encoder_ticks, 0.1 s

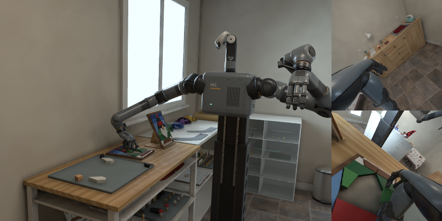R joints -32 64 14 70 106 -90 -132, 152 -623 40, 0 0 -100, 2 100 0, 23, tips 17 19 108, 26 73 109, 6 44 65, -13 42 58. L joints 11 73 23 129 74 -97 34, 479 371 476, 0 0 -100, -100 0 0, 96, tips 17 13 122, 29 -106 123, 6 -107 125, -18 -107 121. Torso joints 784. Base. Camera 1663 438 603, -87 -46 -15, -47 88 3
1679,2779,2208,2839,3256,1023,545,23,17,19,108,26,73,109,6,44,65,-13,42,58,2179,2877,2310,3514,2891,939,2431,96,17,13,122,29,-106,123,6,-107,125,-18,-107,121,784,0,0,2048

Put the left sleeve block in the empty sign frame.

1686,2775,2201,2834,3252,1026,544,8,18,23,107,25,68,108,6,44,65,-13,41,59,2179,2877,2310,3515,2891,939,2431,96,17,13,122,29,-106,123,6,-107,125,-18,-107,121,784,0,0,2048
